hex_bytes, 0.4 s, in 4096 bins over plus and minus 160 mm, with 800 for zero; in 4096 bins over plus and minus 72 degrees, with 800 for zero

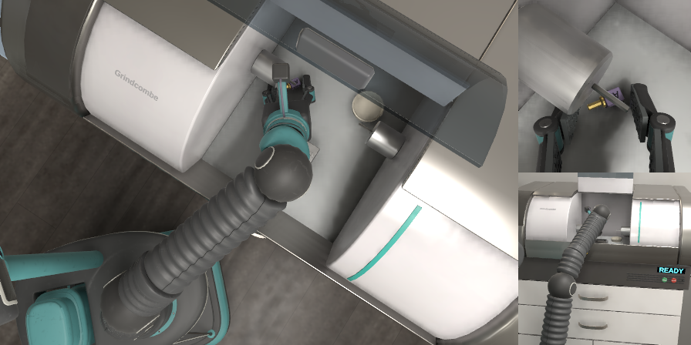R 57 846 265, 8 67 74, 98 -18 5, 46. Camera 1905, 1 99 14, 100 -1 0

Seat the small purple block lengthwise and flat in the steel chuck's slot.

8147FD82E80080080085F
